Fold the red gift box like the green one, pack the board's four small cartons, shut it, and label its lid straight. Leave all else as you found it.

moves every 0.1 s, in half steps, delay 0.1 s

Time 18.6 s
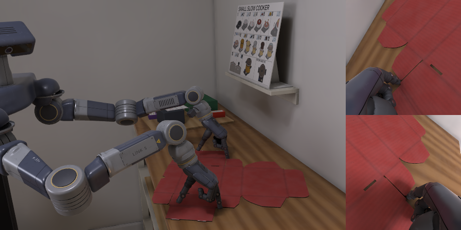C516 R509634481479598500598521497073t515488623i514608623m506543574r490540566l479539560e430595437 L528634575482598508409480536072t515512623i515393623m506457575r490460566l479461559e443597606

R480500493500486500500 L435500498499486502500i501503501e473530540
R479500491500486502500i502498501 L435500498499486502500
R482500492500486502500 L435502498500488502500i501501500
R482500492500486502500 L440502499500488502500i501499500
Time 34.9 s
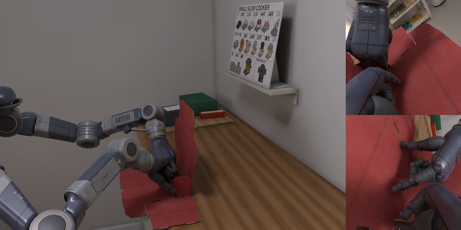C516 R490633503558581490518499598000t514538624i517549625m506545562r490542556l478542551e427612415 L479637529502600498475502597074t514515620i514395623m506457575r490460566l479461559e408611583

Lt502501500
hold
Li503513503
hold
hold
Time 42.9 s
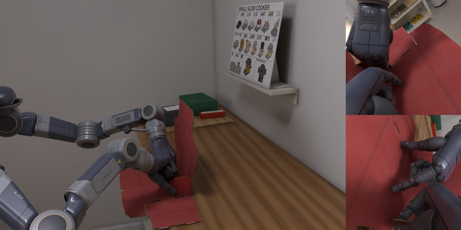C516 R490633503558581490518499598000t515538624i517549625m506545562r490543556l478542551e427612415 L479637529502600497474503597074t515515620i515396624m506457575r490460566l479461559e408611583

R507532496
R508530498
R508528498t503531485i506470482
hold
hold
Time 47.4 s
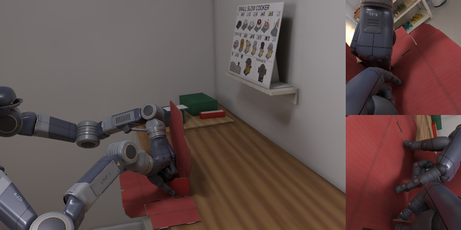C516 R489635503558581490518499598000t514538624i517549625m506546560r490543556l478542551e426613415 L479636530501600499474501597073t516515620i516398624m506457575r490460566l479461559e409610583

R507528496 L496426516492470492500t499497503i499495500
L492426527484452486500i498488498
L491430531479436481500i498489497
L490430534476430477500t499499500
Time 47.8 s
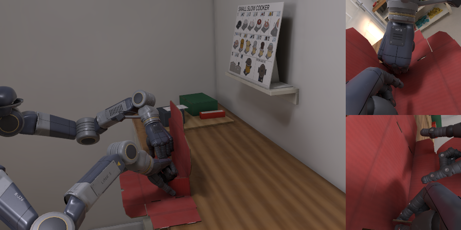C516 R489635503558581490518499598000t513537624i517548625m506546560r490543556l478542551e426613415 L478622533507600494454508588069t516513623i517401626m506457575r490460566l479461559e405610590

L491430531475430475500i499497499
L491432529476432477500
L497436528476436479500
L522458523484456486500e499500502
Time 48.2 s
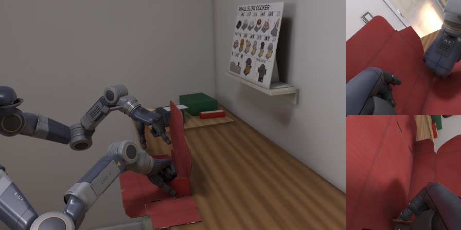C516 R489635503558581490518499598000t513537624i517548625m506546560r490543556l478542551e426613415 L476606540531594486420533550071t515512623i515395624m506457575r490460566l479461559e395617596

Re498502499 L550480518492478494500e514484498
L566494514
L563500513
L519510516
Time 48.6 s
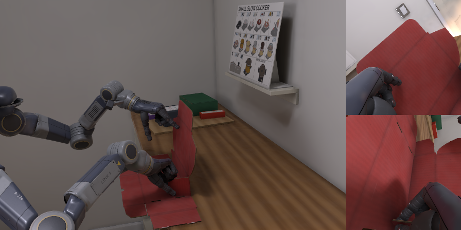C516 R490635503558581490518499598000t513537624i517549625m506546560r490543556l478542551e426612415 L485599544540591486414542529070t515512623i516396625m506457575r490460566l479461559e397615596

L468520519i498497498
L427528523i498498499
L414534526500498502500
R503528495499500504500 L431542538502496510500i500497499e441536521
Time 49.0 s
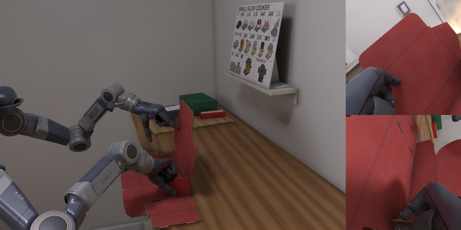C516 R490635503558581490518499598000t513537624i517548625m506546560r490543556l478542551e427612415 L481602549540590487414543529070t515512623i515396624m506457575r490460566l479461559e392620597

L461552556504494517500i500499499e454520520
L485562572505494521500i501500500e465510517
L503564578506492525500
L520558569505492521500
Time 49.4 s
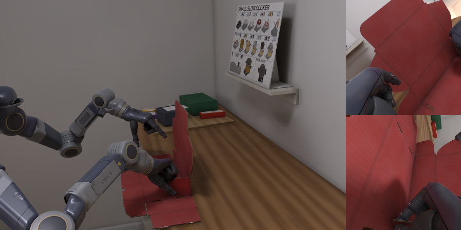C516 R490635503558581490518499598000t513537624i517549625m506546560r490543556l478542551e426613415 L470613561532594490410533527071t515512623i515395624m506457575r490460566l479461559e381626601

L534548553506494515500
L543542530504496509500
L542538510
L514534497
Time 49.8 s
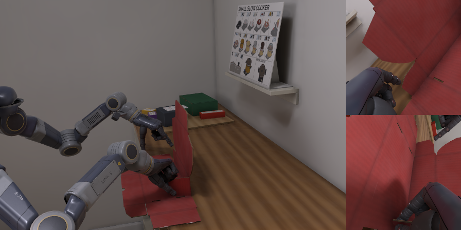C516 R490635503558581490518499598000t513537624i517549625m506546560r490543556l478542551e426613415 L476624573520598495405521523071t515512623i515395624m506457575r490460566l479461559e382624602

L479528489
L454518483
L447508477
L450504465e472520497
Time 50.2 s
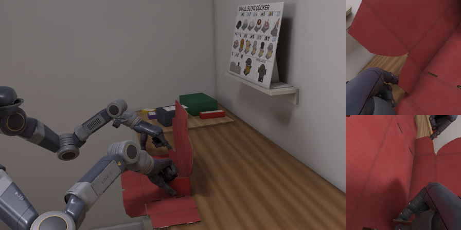C516 R490635503558581490518499598000t513537624i517549625m506546560r490543556l478542551e426613415 L474630571521598495405521523072t515512623i515393623m506457575r490460566l479461559e378629600

L459502453
L472502445i500502501
L482502438
L498500436
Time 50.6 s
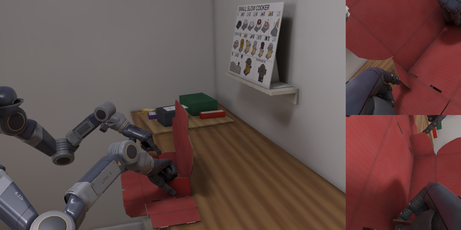C516 R490635503558581490518499598000t513537624i517549625m506546560r490543556l478542551e426613415 L465631562521598495405521523072t515512623i515393623m506457575r490460566l479461559e374633598

L512502433
L529502435
L540502438i505497499
L550504444i506494499e548474488
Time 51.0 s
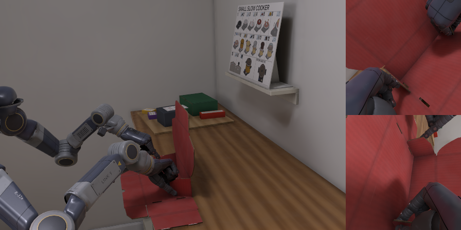C516 R491635503558581489519499598000t512536624i517548625m506546561r490543556l478542551e426613414 L467630550521598496404521520068t515512623i511401625m506457575r490460566l479461559e383632594

L555502465i507493498e543472491
R497522503 L547500488i505492497e531480494
R499518502 L529496501i503494498e518488497
R499512502 L507480502i501493497e511488503
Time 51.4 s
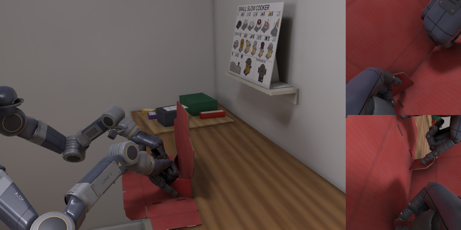C516 R491635502558580489519499598000t512536624i517549625m506546561r490543556l478542551e427612415 L477631543520598495405520523070t515512623i518397625m506457575r490460566l479461559e390627592

R499506502 L485466498500504498500i501493497e506486507
R499502502 L458464488499516496500
R497500503 L433472480497532497500
R497502503 L413488473497548495500i497497498
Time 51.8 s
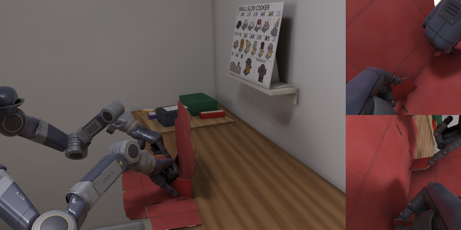C516 R491634502557581489519500598000t513536624i517548625m506546561r490543556l478542551e427612415 L472624541521597493408522531071t515512623i519394624m506457575r490460566l479461559e388627595

L410502469496554493500i496499499
L441504480497536497500i496500499
L477502491
hold
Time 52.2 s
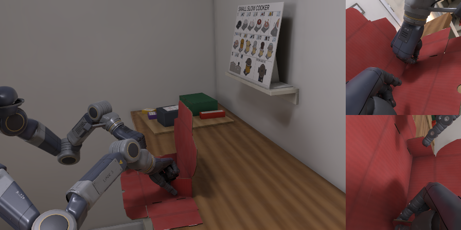C516 R491634503557581489519500598000t513537624i517548625m506545561r490543556l478542551e427612415 L458623536522596485421526555070t515512623i516397625m506457575r490460566l479461559e381632596

Li500496499
hold
hold
L500502502
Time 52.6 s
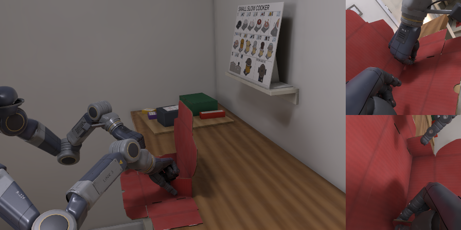C516 R491634503557582490519499598000t513537624i517548625m506545561r490543556l478542551e427611415 L457624536521597485421526556070t515512623i515396624m506457575r490460566l479461559e381632595

L502502501
hold
hold
hold
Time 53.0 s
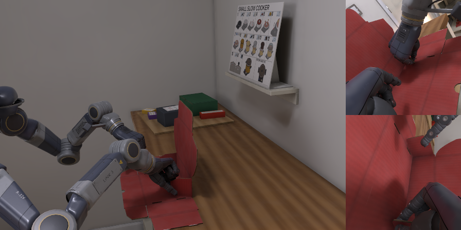C516 R491634503557582490519499598000t513537624i517548625m506545561r490543556l478542551e427611415 L458624536521597485421526556071t515512623i515395624m506457575r490460566l479461559e381632595

hold
hold
Rt504532485i506470482
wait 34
Rt503532486
hold
hold
hold
hold
hold
hold
hold
hold
hold
hold
hold
hold
hold
hold
R502506493 L465518476521514478500e473518499
R503506489 L430536454542530456500e442542490
R501510489 L416542445549534448500e426554478
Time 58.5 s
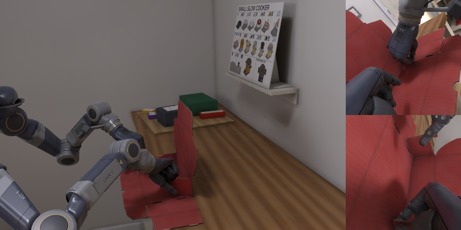C516 R491634502557582490519499598000t512537624i517549625m506545561r490543556l478542551e427612414 L455626535526596490425527561071t515512623i515395624m506457575r490460566l479461559e379633595

R500514492 L420542446545532451500e416554470
R501518496 L440538460536524462500
R502520500 L462536473526516471500e416540462
R502522500 L474536480520514474500e414528470
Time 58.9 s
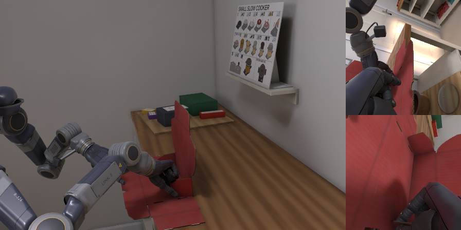C516 R491635501557581490518499598000t511537624i517548625m506545561r490543556l478542551e426613413 L440635524561579511453524585071t515512623i515395624m506457575r490460566l479461559e356647587

R502526500 L488544486514508476500e425502507
R502528500t508532485i506471483 L504558493509504477500
R502530500 L522544498505502486500
L537512499
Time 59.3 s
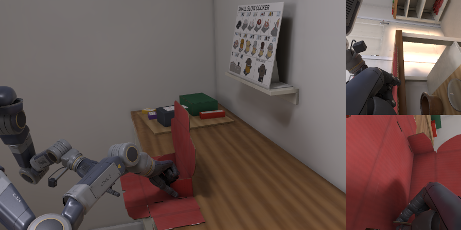C516 R491635501558581490519498598000t511537624i517548625m506545561r490543556l478542551e425613413 L438643522574566515461523589071t515512623i515395624m506457575r490460566l479461559e344646589

L535482499499500502500
L521460501498500507500
L516450504497500513500e571498496
L520450507495500522500e599478514
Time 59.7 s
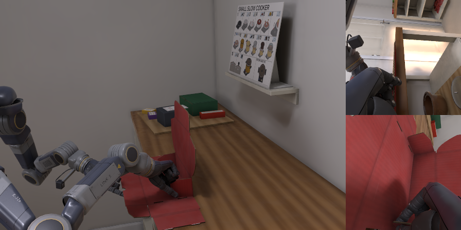C516 R491635501558581490519498598000t511537624i517548625m506545561r490543556l478542551e425613413 L445639522573567514461522589070t515512623i517397625m506457575r490460566l479461559e355647586

L531450507492500527500i497496498
L541452508493498531500i496496498
L550458510492498533500i496495498
L556466510492496533500i495494497
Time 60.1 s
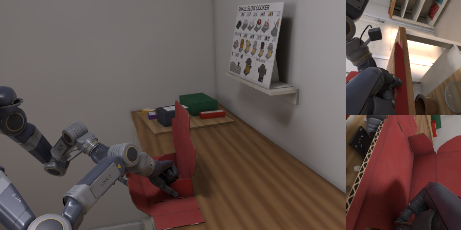C516 R491635501558581490519498598000t511537624i517548625m506545561r490543556l478542551e425613413 L450630523557581511458517589069t515512623i518398625m506457575r490460566l479461559e379635592

L559478512492496533500i495493497
L563492513492496535500i495494497
L563506513492498535500i495493497
L559516512492498535500
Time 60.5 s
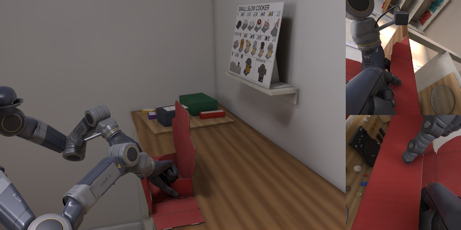C516 R491635501558581490519498598000t511537624i517548625m506545561r490543556l478542551e425613413 L460627525537593507454511588071t515512623i516395624m506457575r490460566l479461559e391626593

L544516511494492526500
L525508508498486515500i493495497
L503486503496476516500i493495497
L486462503491464521500
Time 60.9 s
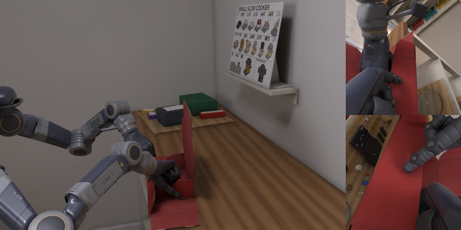C516 R492635500556582489520500598000t511536624i517548625m506546561r490543556l478542551e426612414 L465627526520598501453509588071t515512623i520394624m506457575r490460566l479461559e397621591

L470452518488460519500i491495497
L452460539490464517500i492496497e482486534
L439478567495472512500i496499499e456496553
L428494589500478506500i503503501e433516554
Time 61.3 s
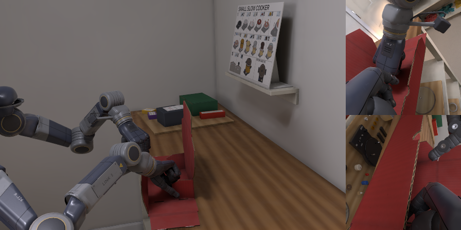C516 R492635500558581489519499598000t511536624i517548625m506546562r490543556l478542551e426613413 L458619529507600496433508574073t515512623i511391622m506457575r490460566l479461559e397618594

L424502600500480502500i505503502e419530546
L425502602500482502500
L423504602501484504500i502501501
L425504602501484504500
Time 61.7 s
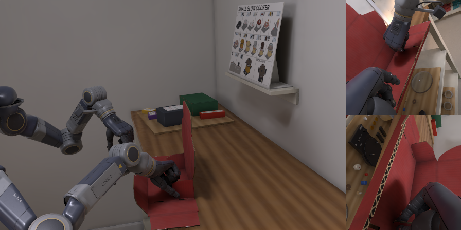C516 R492635500558580490519499598000t511536624i517548625m506546562r490543556l478542551e425613413 L442618549506600496422507562072t515512623i514393623m506457575r490460566l479461559e380624604

L446502572502488501500
L477502531
hold
hold
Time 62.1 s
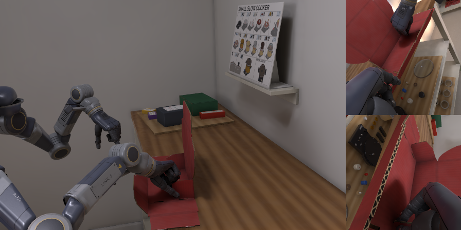C516 R492635500559580490519499598000t511536624i517548625m506546562r490543556l478542551e425613413 L431618564506600497417506555071t515512623i515394624m506457575r490460566l479461559e367629606

hold
hold
hold
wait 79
R494528501497500513500 L518518456510518481500e500518484
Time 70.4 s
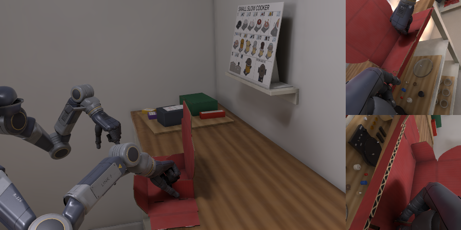C516 R492635500559580490519499598000t511536624i517548625m506546562r490543556l478542551e425613413 L431618564505600497417506556071t515512623i515394624m506457575r490460566l479461559e367628606

R496528501497500521500 L536538414519534460500e499540463
R496528501498498523500 L542546396523540451500e493552450
R496526501498498523500 L542546396524542448500
R496526501498498523500 L542546398524542448500
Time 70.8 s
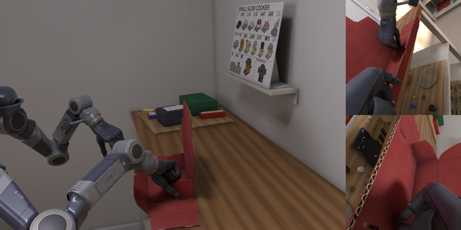C516 R492635500552584489519501598000t511536624i517548625m506546561r490543556l478542551e427611415 L438625550528596505432516572071t515512623i515394624m506457575r490460566l479461559e367635600

R496526501498498523500 L541544403523540451500
R497526503498498523500 L532536422517534461500
R497526503498498523500 L522526447511524472500
R496526501498498517500 L511514472506512484500
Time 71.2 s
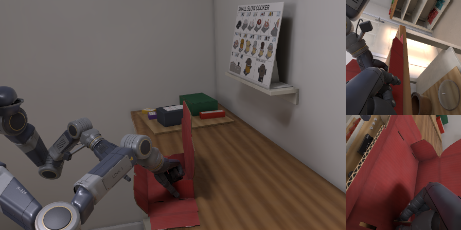C516 R492635500542590488519504598000t511536624i517548625m507546560r490543556l478542551e430608417 L448633530560580507462521590071t515512623i515394624m506457575r490460566l479461559e363644589

R494526501
hold
L500500500
hold
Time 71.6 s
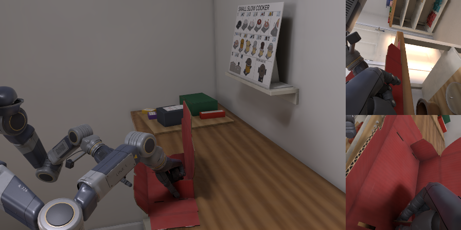C516 R492635500538592488519505598000t511536624i517548625m507546560r490543556l478542551e431607418 L449635527566575506469520593071t515512623i515394624m506457575r490460566l479461559e362646587

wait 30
L502498501
R494528501 L518486499501500504500
L535474499500500508500
R494530501 L542468502498500517500
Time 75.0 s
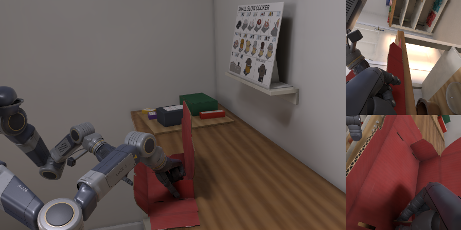C516 R492635500538592488519505598000t511536624i517548625m507546560r490543556l478542551e431607418 L452633527564577506468519593071t515512623i515394624m506457575r490460566l479461559e365644589

L544468503496500526500
L549472504497500530500
L553480505496500532500
L557492504496498532500
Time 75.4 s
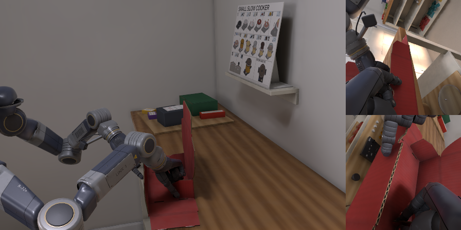C516 R492635500538592488519505598000t511536624i517548625m507546560r490543556l478542551e431607418 L461627527547588504465514593071t515512623i517396624m506457575r490460566l479461559e384631594

L557502506496498532500i497498499e560444491
L553514507496498534500
L549526506498498533500i496497498
L540534504497498530500i496498499
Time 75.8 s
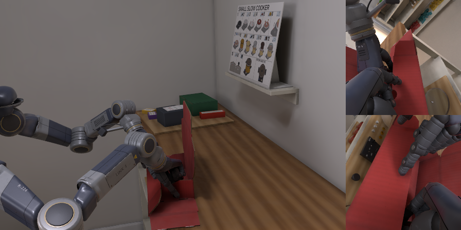C516 R492635500538592488519505598000t511536624i517548625m507546560r490543556l478542551e431607418 L471628528523597501463508592071t515512623i517395624m506457575r490460566l479461559e398619592

L531534507498496525500i495497498
L516526506502490516500i494495498
L501506504502484510500i494496498
L486484503502476508500
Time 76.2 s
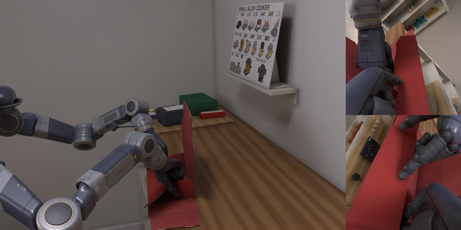C516 R492635500538592488519505598000t511536624i517548625m506546560r490543556l478542551e431607418 L473629528508600497460507591071t515512623i519395624m506457575r490460566l479461559e403615589

L476462504500470506500i493496498
L466450505496470507500i493498498
L466450503493474506500i496500499e493488520
L478470502497484503500i501501500
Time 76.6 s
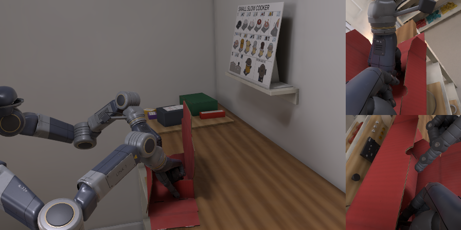C516 R492635500538592488519505598000t511536624i517548625m507546560r490543556l478542551e431607418 L467619528505600494442508581071t515512623i511394623m506457575r490460566l479461559e401613592

Li504500501
hold
L500502500
hold
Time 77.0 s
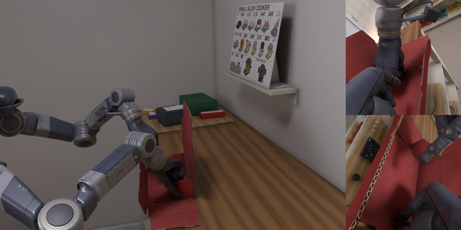C516 R492635500538592488519505598000t511536624i517548625m507546560r490543556l478542551e431607418 L466618528505600494440507580071t515512623i515394624m506457575r490460566l479461559e401613593

hold
hold
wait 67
R496524501 L512500538501522504500
R498518500 L523502575502544508500
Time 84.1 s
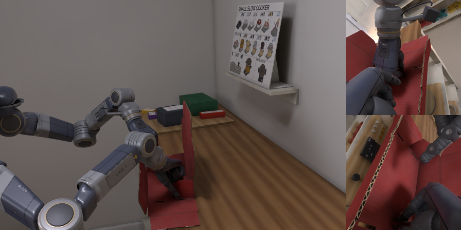C516 R492635500538592488519505598000t511536624i517548625m507546560r490543556l478542551e431607418 L466618529504600495442507581071t515512623i515394623m506457575r490460566l479461559e401613593

R500512502 L526504586502550510500
R500506500e505492503 L522510577501548512500
R502502500 L515532552500542515500
R502500500 L507554527500536516500
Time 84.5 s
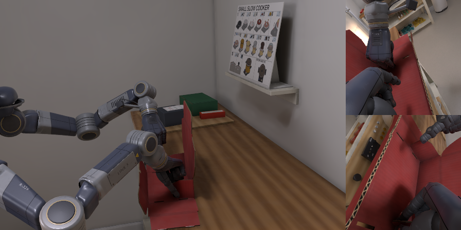C516 R492635500536592487518506598000t512536625i517548625m506546560r490543556l478542551e431606418 L471620546494600495474503596071t515512623i515394623m506457575r490460566l479461559e405605593

L502564514500530516500
L496560509502524514500
L484540504502512508500
R498504500500498502500 L475522498
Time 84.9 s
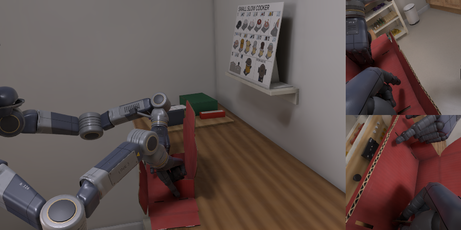C516 R492634500536593487518506598000t513536625i517548625m506546560r490543556l478542551e432605418 L471633549481598498494501600071t515512623i515394623m506457575r490460566l479461559e410603587

R496504501500494502500 L475510498500496500500
R495504503500492502500 L478502495500494500500
R493504504500492502500 L478500495500492500500
R492504502500492502500 L478500493500492500500e483514515
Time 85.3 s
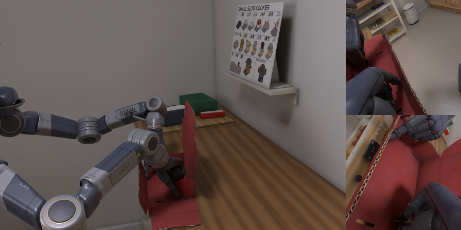C516 R492634500536593489514507599000t512536625i517548625m506546561r490543556l478542551e432605418 L465634548481598498491501600071t515512623i515394623m506457575r490460566l479461559e405609590

R492504502500490502500 L478498493500492500500
R492506502500492502500 L478498493500492500500
R494510501500494502500 L484500496498494500500
R496514501 L489500499500496500500i501500500
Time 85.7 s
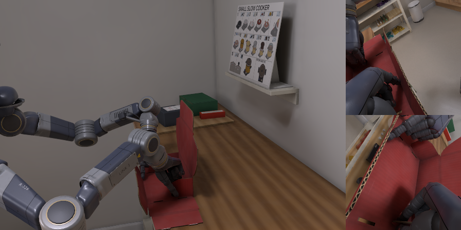C516 R491634501536593491509506599000t512537624i517548625m506546560r490543556l478542551e431605418 L461634547482598497486501599071t515512623i515394623m506457575r490460566l479461559e402612592

R498522500500498502500
R498526500500498502500 L500498500
R500528498 L509490504
R500530498 L516476506500498500500
